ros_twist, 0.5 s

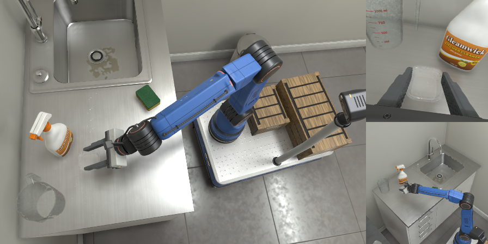R 1022 101 968, 77 -10 -63, -12 -99 0, 60. Camera 849 400 2037, -18 -31 -93, -96 27 9

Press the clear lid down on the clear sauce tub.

twist: {linear: {x: 0.002, y: -0.001, z: -0.013}, angular: {x: 0.00, y: 0.00, z: 0.00}}
gripper: {position: 0.057}
